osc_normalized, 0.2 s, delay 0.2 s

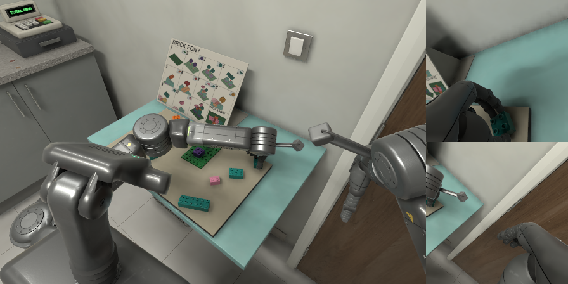R 421 -318 295, 0 0 -100, 100 0 0, 96, tips 15 -12 123, 21 106 124, 4 106 125, -13 107 122, -28 104 102. L 628 -66 36, 0 0 -100, -89 -45 0, 29, tips 15 -23 125, 24 -67 126, 6 -67 125, -10 -40 66, -22 -39 59. Base. Camera 58 -241 681, 61 39 -69, 53 -85 -1

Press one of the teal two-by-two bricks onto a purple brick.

[0.001, -0.002, -0.001, 0.000, 0.000, 0.000, -1.00, 0.000, 0.000, 0.000, 0.000, 0.000, 0.000, 0.000, 0.000, 0.000, 0.000, 0.000, 0.000, 0.000, 0.000, 0.000, -0.081, 0.216, 0.107, -0.009, -0.009, -0.145, 0.76, 0.003, -0.076, -0.033, -0.006, 0.040, -0.015, 0.000, 0.039, -0.022, 0.000, 0.006, -0.006, 0.001, 0.000, -0.008, 0.000, 0.000, 0.000]
